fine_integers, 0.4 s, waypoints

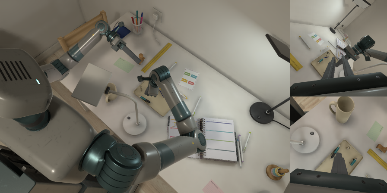R 507 -72 90, -2 26 -97, 90 43 9, 0. L 591 40 222, -8 -92 -37, -54 -28 80, 26. Base. Camera 61 -329 1120, 37 22 -90, 53 -85 1
50661,-7152,9013,-15680,-25171,-3147,0,59139,4013,22150,18725,-6007,2951,2599,0,0,0

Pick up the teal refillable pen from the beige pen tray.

48660,-5699,2933,-20513,-20521,-3209,43,59154,4028,22137,18721,-6002,2952,2599,8,-4,0
